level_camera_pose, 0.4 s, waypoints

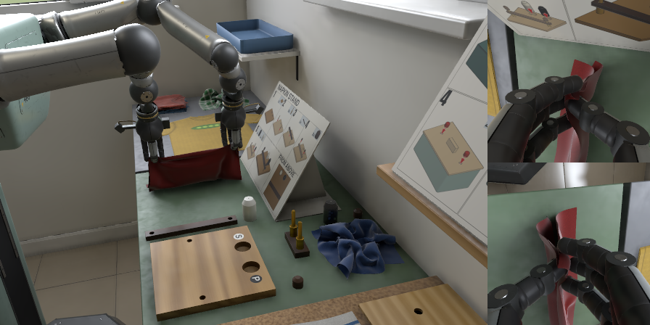R -302 543 1216, -7 96 27, -22 -28 93, 0, tips 0 -11 143, 23 -1 144, 0 6 146, -23 -2 145. L -64 543 1273, -7 96 27, 23 28 -93, 0, tips 0 8 142, 23 4 144, 0 -9 146, -23 1 145. Base. Camera 662, -2 43 90, 100 6 0
R424636554493596527478472593000t500500500i500500500m500500500r500500500 L484636568493596527523528407000t500500500i500500500m500500500r500500500 B500500500

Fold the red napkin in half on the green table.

R427646542494597524477475594000t500506498i500501499m500494498r500498499 L487646556495597523524524406000t500494498m500505498r500501499
